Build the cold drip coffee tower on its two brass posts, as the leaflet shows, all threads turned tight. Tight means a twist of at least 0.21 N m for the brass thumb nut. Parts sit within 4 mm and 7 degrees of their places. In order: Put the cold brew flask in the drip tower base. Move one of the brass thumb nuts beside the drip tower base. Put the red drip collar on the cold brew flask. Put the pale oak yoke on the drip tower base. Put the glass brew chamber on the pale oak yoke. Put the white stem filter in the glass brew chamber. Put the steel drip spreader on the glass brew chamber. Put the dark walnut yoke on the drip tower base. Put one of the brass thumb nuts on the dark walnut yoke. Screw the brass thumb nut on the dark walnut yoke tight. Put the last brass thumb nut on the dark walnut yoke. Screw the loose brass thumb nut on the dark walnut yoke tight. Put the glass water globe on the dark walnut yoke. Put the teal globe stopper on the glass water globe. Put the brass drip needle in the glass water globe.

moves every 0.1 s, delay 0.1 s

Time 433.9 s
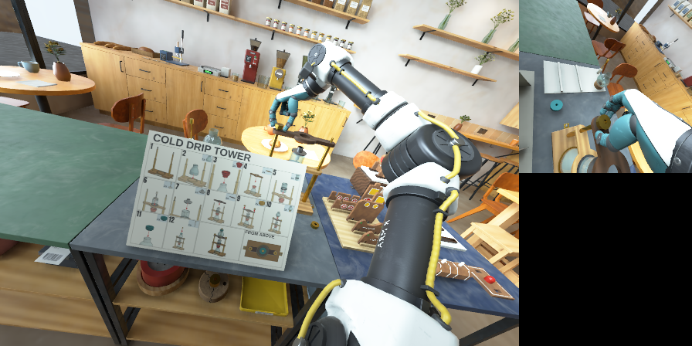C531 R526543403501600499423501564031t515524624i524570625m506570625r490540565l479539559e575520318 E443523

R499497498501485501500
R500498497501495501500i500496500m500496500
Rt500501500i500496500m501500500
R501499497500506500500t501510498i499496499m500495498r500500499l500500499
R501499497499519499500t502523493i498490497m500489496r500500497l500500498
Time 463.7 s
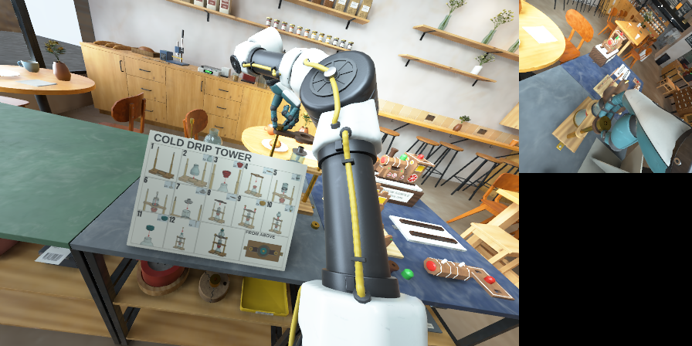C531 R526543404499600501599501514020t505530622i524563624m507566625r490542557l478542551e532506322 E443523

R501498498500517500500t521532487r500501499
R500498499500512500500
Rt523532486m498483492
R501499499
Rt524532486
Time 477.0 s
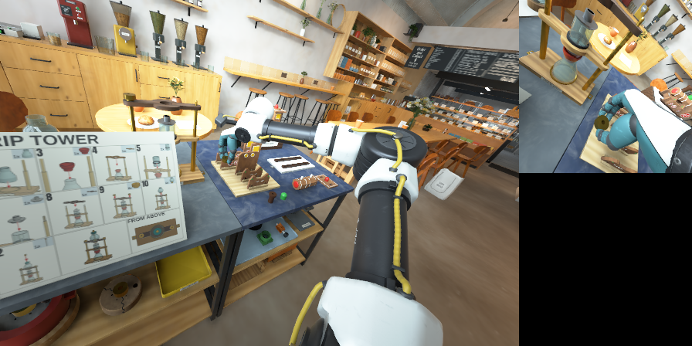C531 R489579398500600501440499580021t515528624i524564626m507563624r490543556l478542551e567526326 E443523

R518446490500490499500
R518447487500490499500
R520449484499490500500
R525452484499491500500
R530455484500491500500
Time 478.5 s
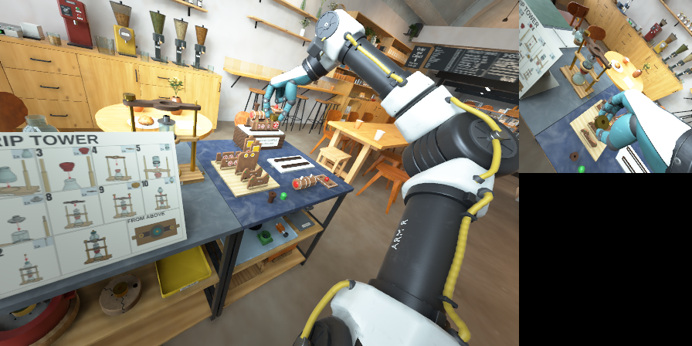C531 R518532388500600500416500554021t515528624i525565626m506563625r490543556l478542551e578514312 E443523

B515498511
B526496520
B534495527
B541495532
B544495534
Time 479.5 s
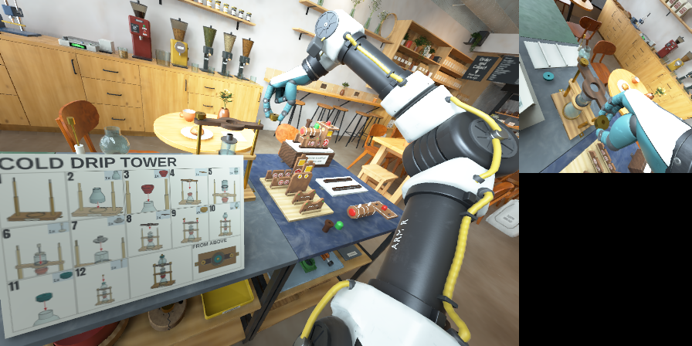C531 R518533388500600500416501555021t515528624i525565626m506563625r490543556l478542551e578513311 E443523

B511499509
hold
Rt503525491i496482493
hold
hold
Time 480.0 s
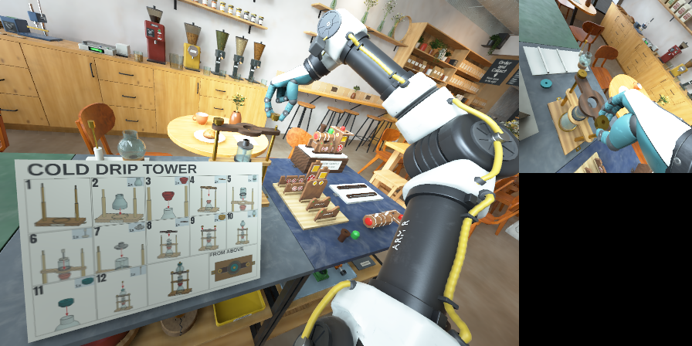C531 R519532388500600500416500554021t515528624i524565626m506563625r490543556l478542551e578514312 E443523

hold
Rt504527491
hold
hold
hold
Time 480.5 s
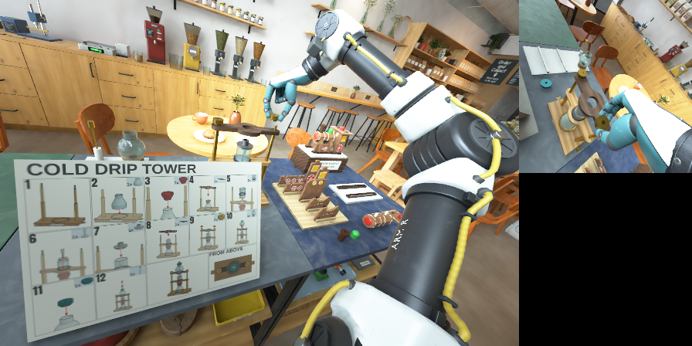C531 R518533388500600500416500554021t515528624i523564626m506563624r490543556l478542551e578514312 E443523

hold
R502500505500497500500
R505502513500494500500
R508504520500491500500t503526491m500491497
R509504524500489500500
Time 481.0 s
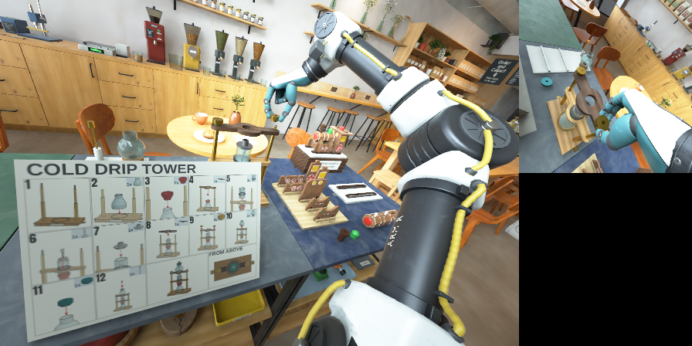C531 R519534392500600499413500550021t515528624i523564626m506562624r490543556l478542551e575512313 E443523

R508504521501490500500
R505504514501492500500
R504502506
Rt503525491i498483494
hold
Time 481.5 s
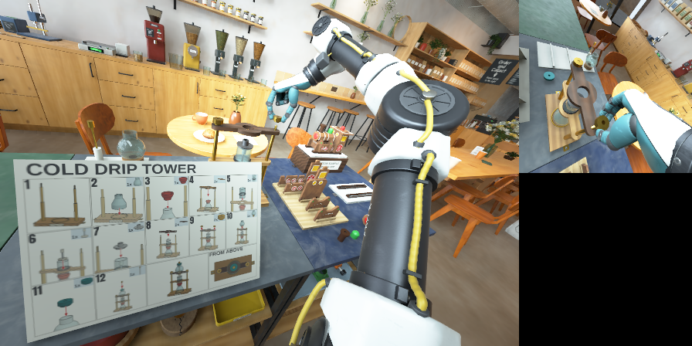C531 R523537401500600500407500537021t514528624i523564626m506563625r490543556l478542551e559508318 E443523

hold
hold
Rt503524492m501492497
R500499497
R499500496
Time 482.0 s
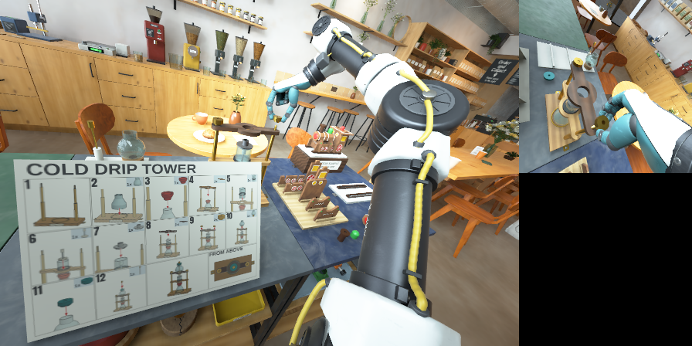C531 R522536401500600500407500538021t514528624i524564626m506563625r490543556l478542551e559508318 E443523

hold
Rt503523493i497484495
Rt503522493m499492497
hold
R501499497i497485495m500493497
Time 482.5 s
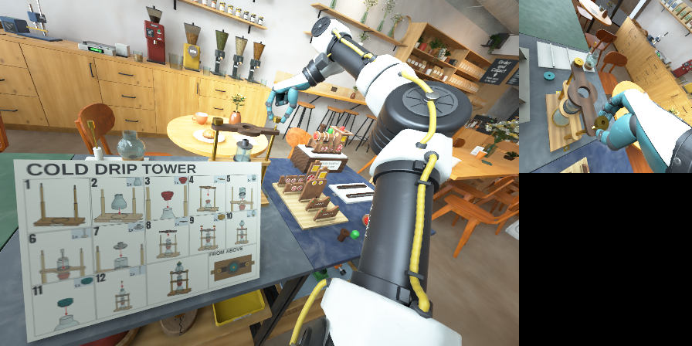C531 R522537400500600500407500538021t514527624i524564626m506563625r490543556l478542551e560508318 E443523

R503501498501500501500
R503503499
R502503498
R501503498
R500504497t504523492i497484494m499492496
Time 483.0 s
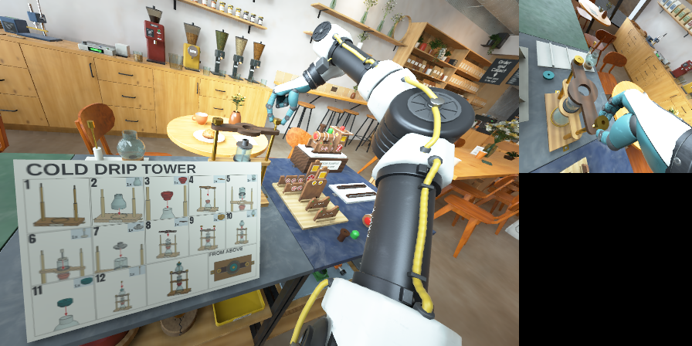C531 R523539401499600501407499538022t514527624i524564626m507563625r490543556l478542551e562510318 E443523

R500504497
hold
Rt504526491i498483494m500491497
Rt504527491i498482494
Rt504527490
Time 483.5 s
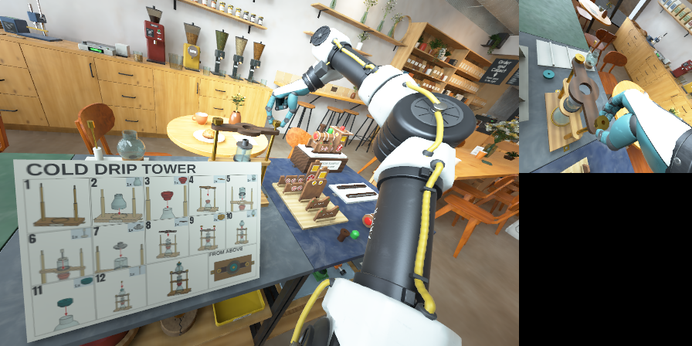C531 R523540401499600500407499538021t515527624i524564626m506563625r490543556l478542551e564511318 E443523

Ri497482493
R500499497t503525491
R500501497
R500503497t504524492i496483494m500492497
R500504496
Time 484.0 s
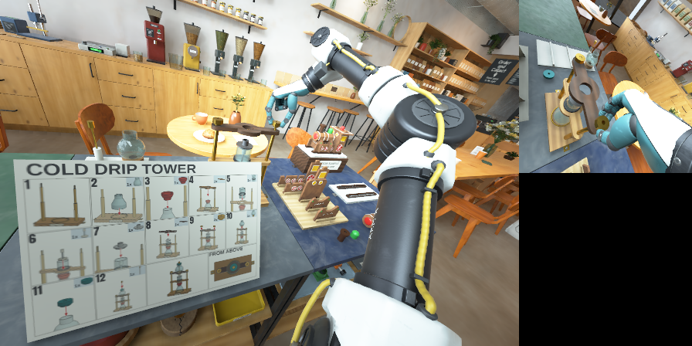C531 R523541401500600501407499538021t513527624i524564625m506563625r490543556l478542551e565511318 E443523

R500505496t504520494i497486495m500493497
R501503496500511500500t501509498i500494498m500497499
R501501496499524499500t500501500i501499500m500499500
R501501496500532500500i501499500
R500501497500536500500t503503500i499498499m501499499r500497510l501497509
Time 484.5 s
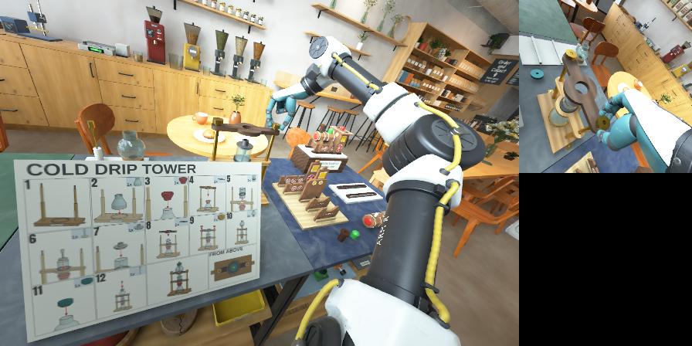C531 R523543400500600500418500557024t512527624i524565626m506565626r490543556l478542551e573517318 E443523

R500500498500538500500t503509499i499495499m500495498r500497509l501497508
R500498498500540499500t503514497i498493498m500491497r500499505l501499504
R500498498501544499500t503520494i498489497m499488496r500501497l501501498
R500498498501548500500m500489496r500500497
R501498498500551500500t502517495i499491497m500490496r500500497l500500498
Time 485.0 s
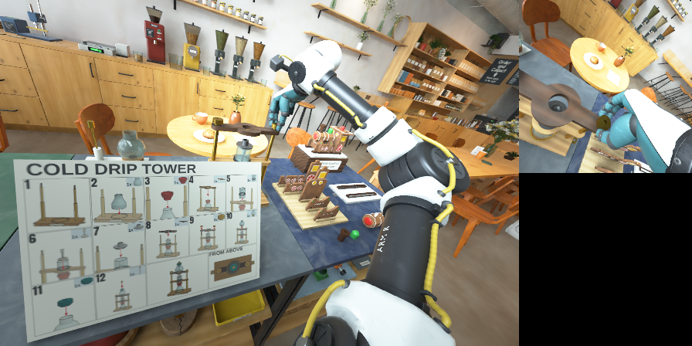C531 R523543400500600501476499597022t514528624i524565626m506565626r490541561l479540556e579528320 E443523

R501498498500553500500t501516496r500500497l500500498
R500498498500555500500t501515496i498492498m500491497l500500498
R500498498500555500500t501514496r500501497l500501498
R501498498500557500500i498493498m500492497l500501498
R501498498500556500500t500513497
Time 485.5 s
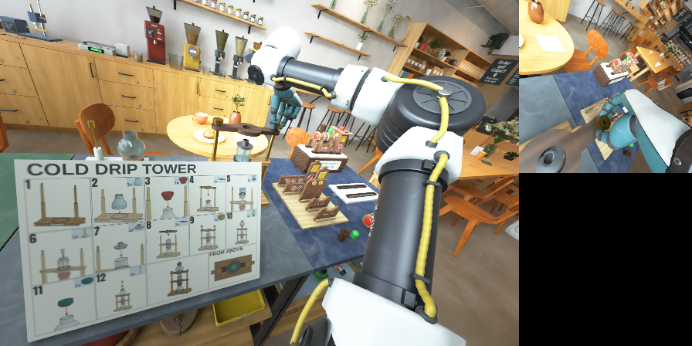C531 R523543400500600500567500574022t514528624i524565626m507565626r490541558l479540553e561506316 E443523

R500498498500548500500t500511497i499494498m499494497r499501499l500501499
R500498498500537500500t499509498i499496499m499495498
R500498497500530500500t500509498
R500498497500528499500
R500497497500520499500t500504499i500498499m500498499
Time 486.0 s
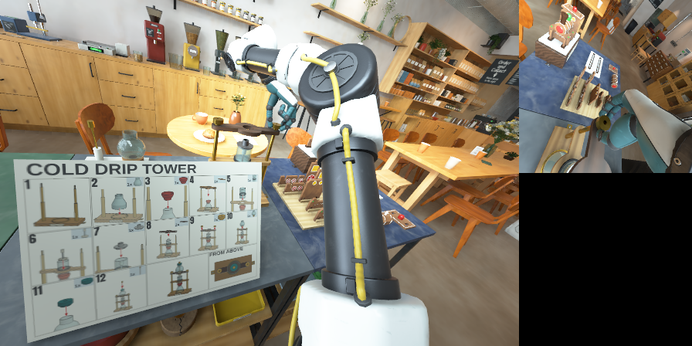C531 R523543400500600500600500509023t513528624i524565626m506565625r489542556l478542551e530505320 E443523

R500496497t500499500i500501500m500501500
Rt500497500i500502500m500502500
Rt500495500i500504500m500503500
R501498497500492500500
R501499498500481500500
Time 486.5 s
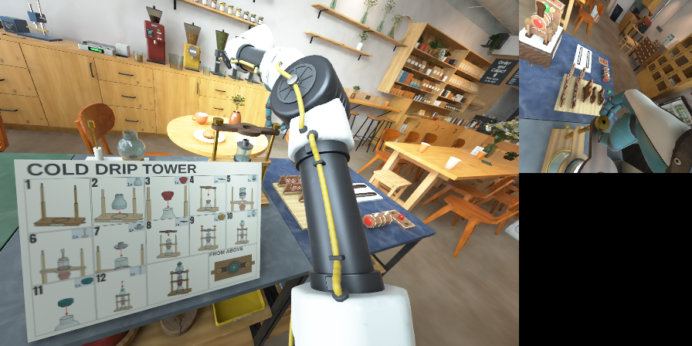C531 R523542400501600499600499497030t512524624i525568626m506569626r489542556l478542551e522510323 E443523

R502499498501474500500t501499500r500500502l500499502
R501498497501471500500t502500500i499500500r501497503l501498503
R501499498500463501500r500498506l501497504
R500499498500453501500t502501500i499500500r500499504l501499505
R501498498500448500500r500500503
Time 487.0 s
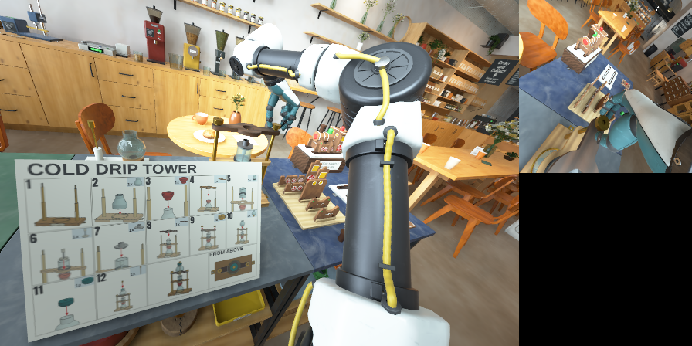C531 R523543400501600500586500550032t514523624i524570625m506570626r490540561l479539555e542502318 E443523

R501498498500447500500r500500502l500500503
R500499499500447501500r500500502
R499499499500447501500r500500502l500500502
R500498498500447500500r500500502
R500498498500449500500r500500502
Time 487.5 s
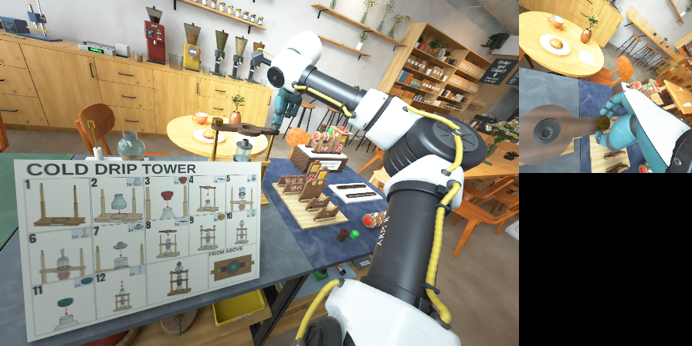C531 R523543400500600500508500600031t515524624i524570625m506570626r490540565l478539559e573517318 E443523

R500498498500452500500
R501498499501455500500
R501498498500458500500
R501499498500462500500
R501498498500464500500
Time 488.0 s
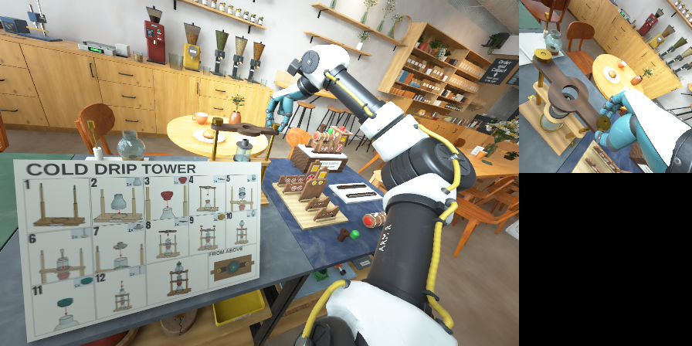C531 R523543400500600500433500574031t515524624i524570625m506570626r490540566l478539560e579525319 E443523

R500497498501469500500t500505500i500495500m500494499
R499496498501482501500
Ri500495500
Rt501508498i500497499m500497499l501500499
Rt502521494i499491497m500492497r500500497l501500497
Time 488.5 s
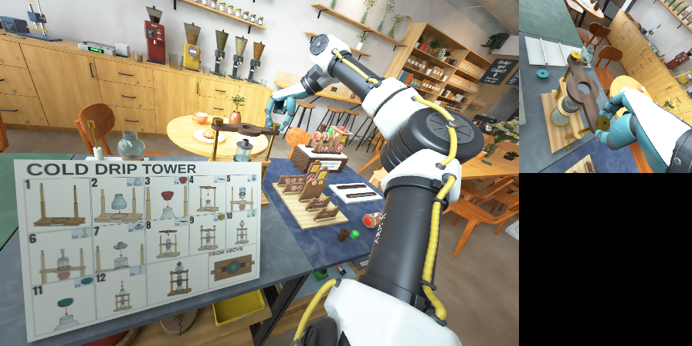C531 R523543400499600500411499546025t515526625i524565626m506566625r490540566l478539560e571515318 E443523

Rt503531488i498486495m500486494
Rt502524491i498489496m500489495r500500497
Rt501518495i498492498m500492497r500500497l501500497
Rt501518494
R501499498500510500500t501516495i499493498m499493497r500500497
R501499498500523499500t501514496i499494498m499494497r500500497l500500498
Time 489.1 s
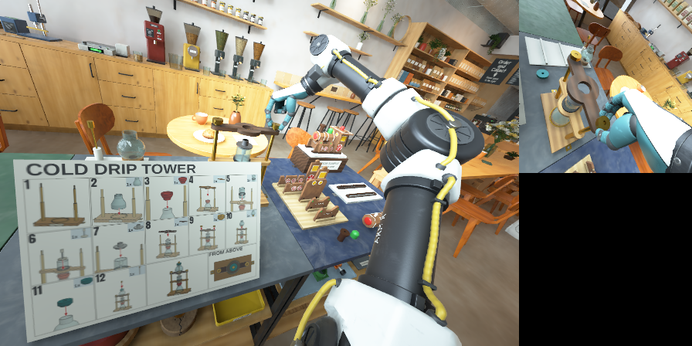C531 R523543400499600500411499546022t515528624i523565625m506565625r490540561l479539555e571515318 E443523

R501498498500532500500l500500498
R500498498501536500500t502517495i499492497m500492497r500501497l500500498
R500498498501540500500t502521493i499489497m500489496l500501498
R500498498500543500500t502525491i498487496m500488495
R500498498500547500500t503527490i498486496m500486495r500501499
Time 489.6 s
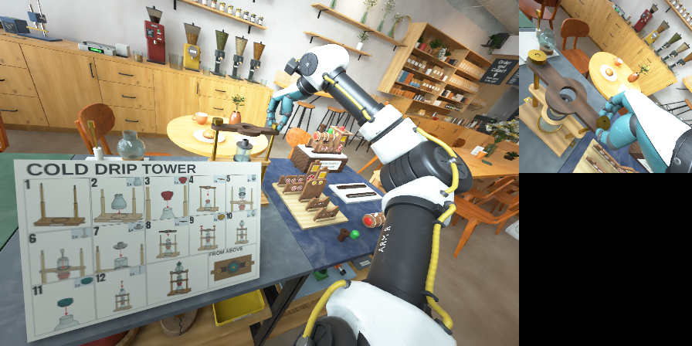C531 R523543400500600501449499586022t515528624i524565625m506565625r490540558l479540552e580528319 E443523

R501498498500551499500l500501499
R501498498500553500500t503526491r499501499
R500498498500552500500t503524492i497487496m499487495r499501499
R501498498500554500500t502522492i497488496m499488495r499502499l500501500
R501498498500554500500t502520494i498489497m500489496
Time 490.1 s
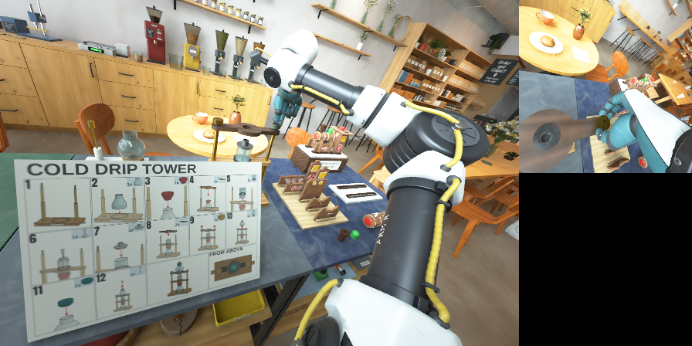C531 R523543400500600500535500594021t515529624i524565625m506565625r490542556l478541551e569512317 E443523

R501498498500554500500t501518495i498490497m500491497
R501498498500552500500t500517495
R500498498500543500500t500511497i499494498m500495498
R500498498500534500500t500512497
R500498497500528500500t500511497i499495499
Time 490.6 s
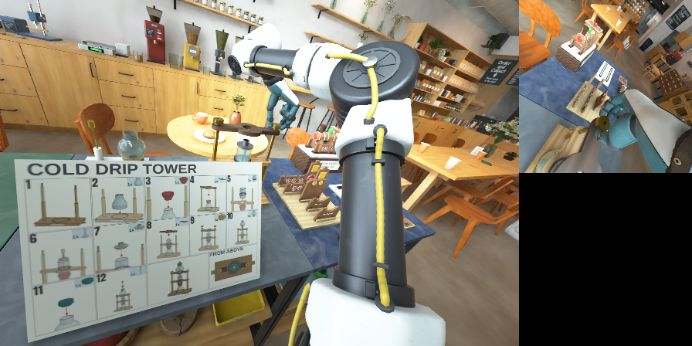C531 R523543400501600500596500529022t515528624i524564625m506565625r490543556l478542551e537502319 E443523

R500498497500524500500t500508498i499496499m500496499
R500498497500514500500t500503500i500499500m500499500
R500498497500502500500t500499500i500501500m500501500
R501498497500488500500t501496500i500503500m500503500
R501498497500477500500i500503500
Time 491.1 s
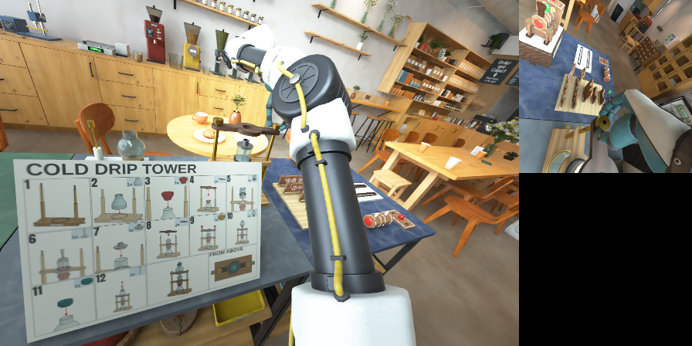C531 R523542400500600500600500497024t515527624i525566625m506567626r490543556l478542551e523509323 E443523

R501498497500473500500t500497500
R501499498500469500500i500501500m500501500r500499501l500499501
R501499499500459500500r500498504l501498503
R501498499501450501500i499501500m500501500r500499503l501497504
R501498498501447501500r500499506l501499505
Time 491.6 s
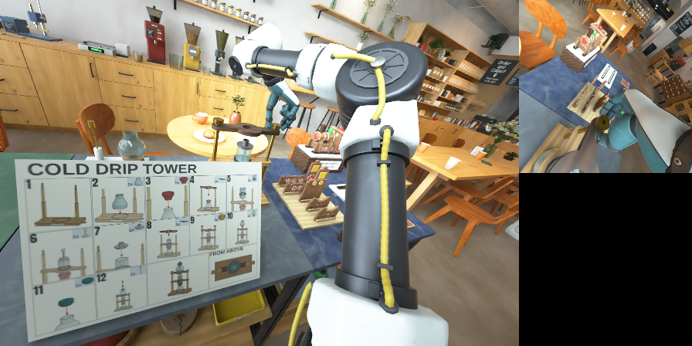C531 R523543400501600499587499549031t515523624i524569625m506569626r490542557l478541552e545502317 E443523

R500499498500447501500r500499505l500499503
R500499498500448500500r500500504
R500498498500447500500r500500502l500500502
R500498498500447500500r500500502
R500498499500449500500
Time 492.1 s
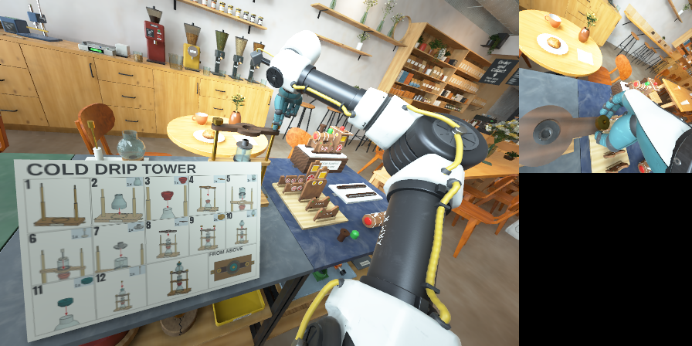C531 R523543400500600500510500599032t515523624i523570625m506570626r490541564l478539557e575519318 E443523

R500499499500453500500l501500502
R501498498500456500500r500500501
R501498497500460500500
R501498498500463500500
R501498498500466500500t500501500i500499500m500498500
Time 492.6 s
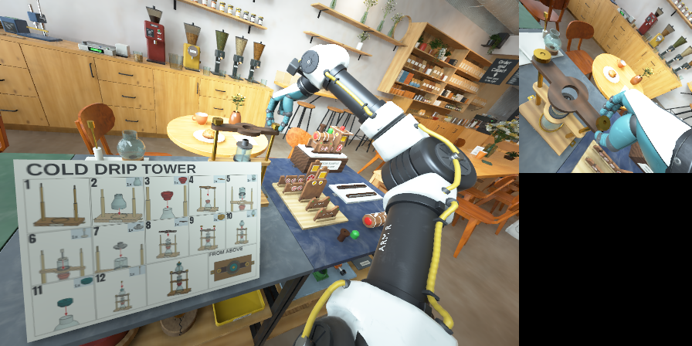C531 R523543400500600500433500574032t515523624i523570625m506570626r490541566l479539560e578524318 E443523

R500496499501474501500t500505500i500495500m500494500
R499497498501487501500
Rt500505500i500495500
Rt500507498i500497499m500496498
R501499497500509500500t501519494i499491497m499491496r500500497l500500498
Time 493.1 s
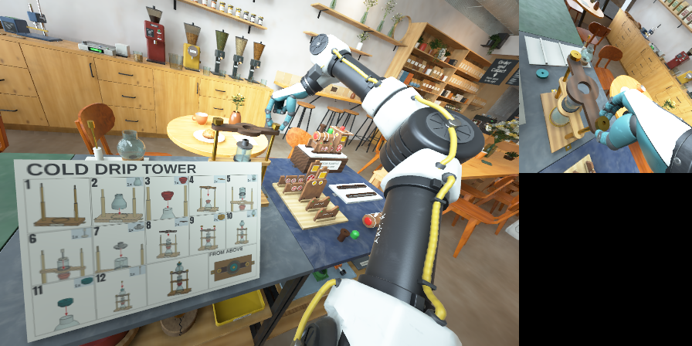C531 R523542400500600501411500546025t515526625i524566626m506566626r490541566l479539560e571515318 E443523

R501500497500522500500t503529489i498486495m499485493
R501499497500531500500t503527491i498487496m499487494r500500497l501500497
R500498498500536500500t504526491i498486496m500485494r500500497l501501497
R500498498501539500500
R500498498501542500500t503524492i498487496m500487495r500500497l500500498
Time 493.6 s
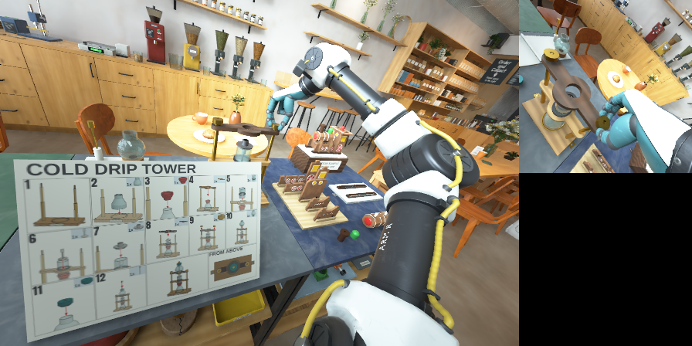C531 R523543400500600500436500577021t515529624i524565625m506565625r490540563l479539557e579525319 E443523

R500498498500547500500t503521493i498489496m499489495r500500497l500500498
R500498498500549499500t503517495i498492497m499491496l500500498
R500498498500552499500t503515496m500491497r500501497l500501498
R501498498500553500500t502512497i499493498m500493498l500501498
R501498498500554500500t502515496i499491498m500491497r500501498l500501498
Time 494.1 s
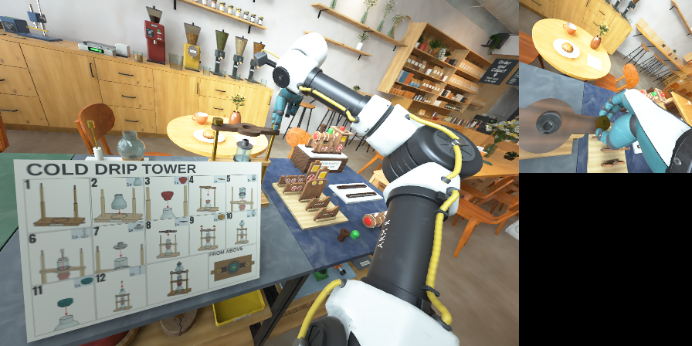C531 R523543400501600500514500599022t515528624i524565625m506565625r490541559l478540553e574518318 E443523

R500498498500554500500t501517495i498490497m500490496r500501498
R500498498501554500500t501515496i498491498m500492497l500501499
R500498498501552500500t500513497i498493498m500493498r500501499
R500498498500543500500t500512497m500494498r500501499
R500498498500534500500t500512497i499494498
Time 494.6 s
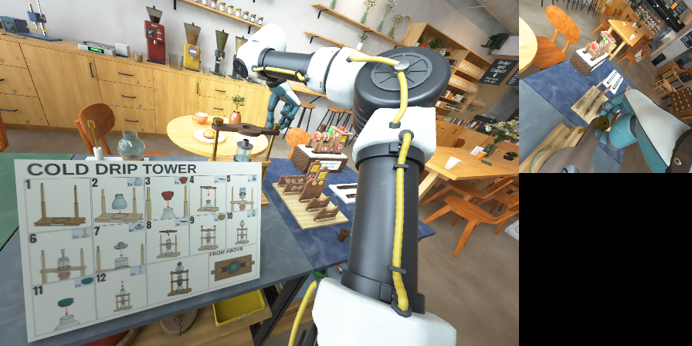C531 R523543400501600500590500545022t516528624i524565625m506564625r490542556l478542551e543502317 E443523

R500498498500529500500t501513496i499493498m499493497
R500499498500525500500
R500499498500515500500
R500498497t502516495i498491497m500490496
Rt503520494i498488496m500488495
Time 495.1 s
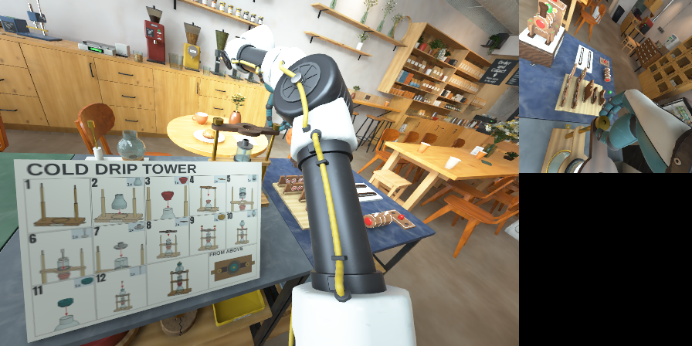C531 R523543400500600500600500496022t515529624i524565625m506565625r490543555l478542551e522510323 E443523

R500498497500500500500t503521493m500487495
Rt503522493i498487496
hold
Rt502516495i498490497m500490496
Rt500505499i499497499m500497499
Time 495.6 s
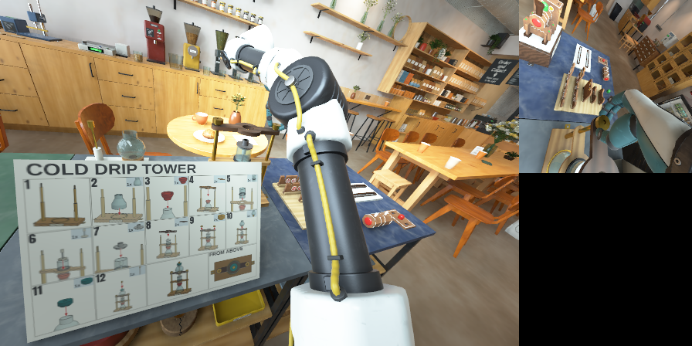C531 R523543400500600499600500495021t515529624i524565625m506565625r490543555l478542551e521510324 E443523

R501499497500497500500t500499500i500501500m500501500
R501499498500487500500t500497500i500503500m500503500
R502498498500477500500t500496500
R502498497501473500500m500502500
R502498498501469500500t500499500
R501499499500460501500i500501500m500501500r500499502l500499501
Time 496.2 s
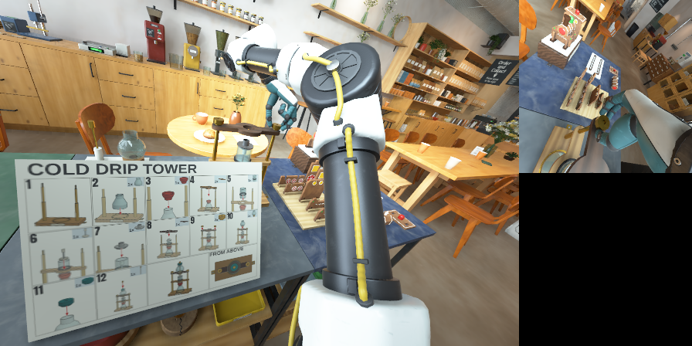C531 R523543400501600500598499521029t515525624i524569625m506569626r490543555l478542551e533503320 E443523

R500499499500451501500t500499500r500498506l501498505
R500498498500448500500
R500498498500446500500
R500498498500446501500r500500504l500500502
R500499498500447501500r500500504l500500502
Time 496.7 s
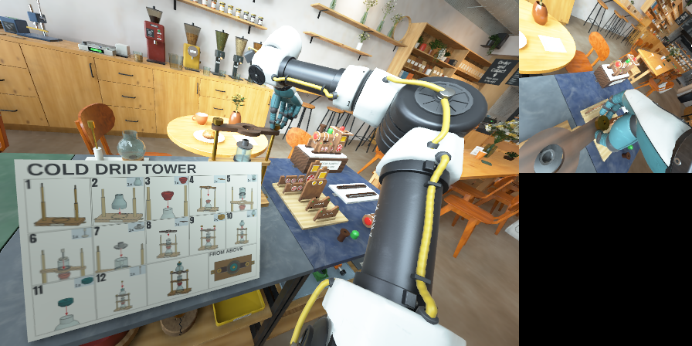C531 R523543400501600500548500588031t515524624i524569625m506569626r490541561l479540556e565509317 E443523

R500499498500448500500r500499503
R500499498500450500500r500500502l500500502
R500498498500453500500
R501498499501456500500
R501498498500459500500
